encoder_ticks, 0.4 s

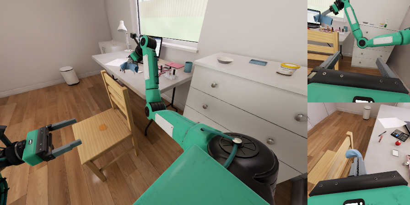R joints 66 11 16 80 20 -99 141, 801 -400 960, 78 23 -58, 40 -90 19, 2. L joints 30 20 -18 118 -81 70 -39, 496 22 852, -3 -100 -8, -100 3 -2, 110. Torso joints 375. Camera 121 -56 1178, 60 -50 -62, -64 -77 0
2798,2175,2232,2960,2273,923,3650,2,2390,2280,1838,3385,1132,2840,1607,110,375

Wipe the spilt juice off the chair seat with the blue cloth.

2816,2112,2190,3010,2308,877,3651,0,2392,2280,1838,3386,1132,2840,1609,110,373
